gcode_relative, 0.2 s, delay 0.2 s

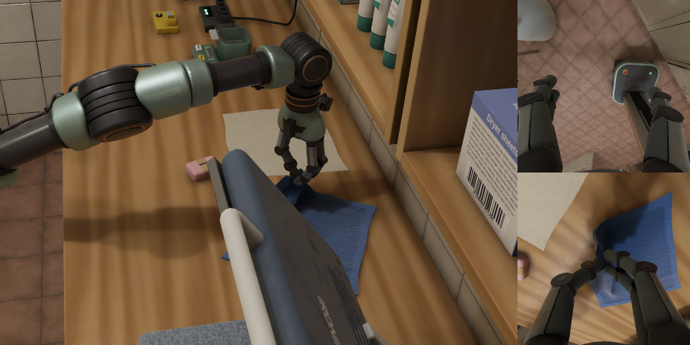R 461 -666 79, 1 -1 -100, -6 -100 1, 0, tips 0 -9 147, 12 8 147, -12 7 148. L 314 326 19, 0 0 -100, 0 -100 0, 126, tips 0 75 145, 12 -74 147, -12 -74 147. Camera -523 -1192 917, 68 42 -60, 55 -84 3

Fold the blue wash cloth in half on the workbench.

T1 G91 G1 X2.9 Y-6.6 Z0.7 A-0.8 B-0.1 C1.0 S0.2
T2 G91 G1 X0.2 Y-0.3 Z0.0
